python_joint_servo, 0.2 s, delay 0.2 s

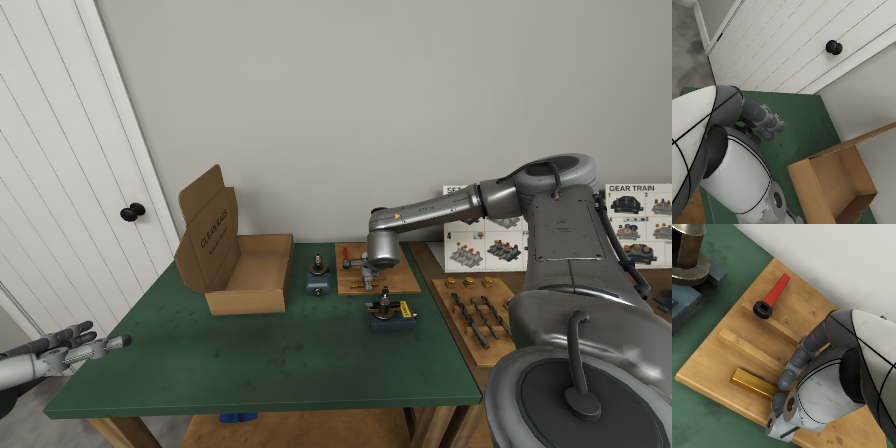R joints 76 88 -97 106 -127 54 -91, 567 -477 24, 0 0 -100, 82 -57 0, 0, tips 18 40 123, 20 62 124, 7 47 73, -11 45 64. L joints 35 43 -9 142 -137 90 -48, 519 90 258, 43 -86 -29, -77 -51 37, 104, tips 9 10 133, 25 -112 135, 6 -113 135, -11 -113 131. Torso joints 707. Base. Camera 129 -53 573, 72 -50 -48, -57 -82 0
right.servo_j([1.331, 1.544, -1.687, 1.856, -2.225, 0.948, -1.587])
right.gripper.move(0.000)
right.move_thumb(0.018, 0.040, 0.123)
right.move_index(0.020, 0.062, 0.124)
right.move_middle(0.007, 0.047, 0.073)
right.move_ring(-0.011, 0.045, 0.064)
left.servo_j([0.618, 0.744, -0.150, 2.484, -2.396, 1.568, -0.831])
left.gripper.move(0.104)
left.move_thumb(0.009, 0.010, 0.133)
left.move_index(0.025, -0.112, 0.135)
left.move_middle(0.006, -0.113, 0.135)
left.move_ring(-0.011, -0.113, 0.131)
torso.move(0.707)
base.move(0.000, 0.000, 0.000)

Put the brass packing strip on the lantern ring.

right.servo_j([1.306, 1.619, -1.696, 1.862, -2.219, 0.885, -1.635])
right.gripper.move(0.001)
right.move_thumb(0.018, 0.049, 0.120)
right.move_index(0.021, 0.054, 0.121)
right.move_middle(0.007, 0.047, 0.069)
right.move_ring(-0.011, 0.046, 0.061)
